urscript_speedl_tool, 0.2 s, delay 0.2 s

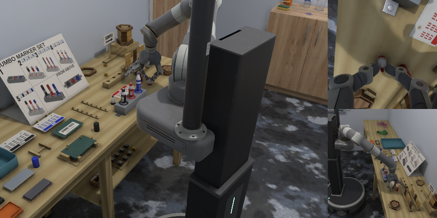R -43 868 1636, -1 98 18, -98 -4 19, 11, tips 0 -18 175, 30 125 157, 0 16 178, -30 123 158. Camera 1717, 2 55 84, 100 -4 0

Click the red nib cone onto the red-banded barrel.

speedl(in_tool([-0.007, 0.002, -0.038, 0.00, 0.00, 0.00]), a=5)
rq_move(255)
set_thumb([0.000, 0.002, -0.005])
set_index([0.000, -0.020, 0.016])
set_middle([0.000, -0.010, -0.010])
set_ring([0.000, -0.016, 0.014])
